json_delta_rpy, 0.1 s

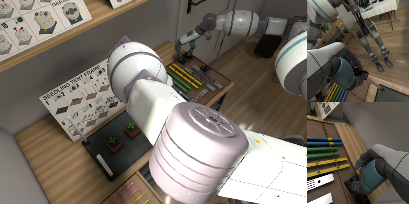R 392 -725 100, 1 1 -100, 100 -3 1, 36, tips 21 29 153, 34 86 154, 10 86 154. L 540 -164 345, 0 0 -100, 100 1 0, 21, tips 21 -37 153, 34 -77 155, 8 -78 154. Base. Camera 532 303 1003, 4 -57 -82, -100 -6 -1

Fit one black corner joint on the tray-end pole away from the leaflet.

{"right": {"position": {"x": -0.6, "y": 0.1, "z": -2.0}}, "left": {"position": {"x": 0.3, "y": -0.3, "z": -1.5}, "grip": 0.05, "middle": {"middle_x": 0.0, "middle_y": -1.0, "middle_z": 0.0}}}
